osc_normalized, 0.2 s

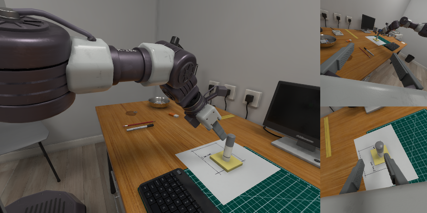R 713 -414 114, 69 -8 -72, -11 -99 0, 54. L 369 144 206, 65 -76 -7, -76 -65 5, 104. Camera 346 -697 348, 45 83 -34, 89 -46 4

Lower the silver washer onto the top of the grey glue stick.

[-0.095, 0.268, 0.010, 0.000, 0.000, 0.068, -0.03, 0.000, 0.000, 0.000, 0.000, 0.000, 0.000, -1.00]
